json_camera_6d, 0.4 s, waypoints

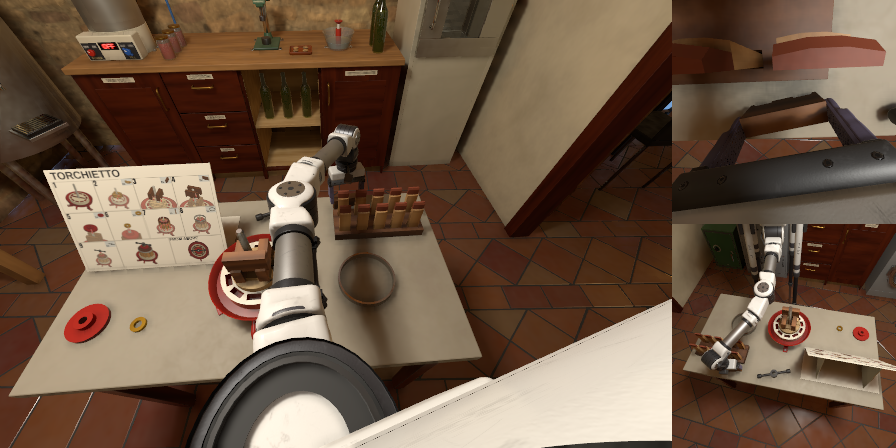R 36 -94 914, 2 73 69, -97 19 -17, 93. Base. Camera 694, 0 -63 -77
{"arm": {"position": [0.036, -0.094, 0.914], "rotation": [0.258, 0.661, -0.704, -0.966, 0.191, -0.175], "gripper": 0.093}, "base": [0.000, 0.000, 0.000]}

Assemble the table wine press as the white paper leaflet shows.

{"arm": {"position": [0.028, -0.101, 0.901], "rotation": [0.258, 0.661, -0.704, -0.966, 0.191, -0.175], "gripper": 0.083}, "base": [0.000, 0.000, 0.000]}
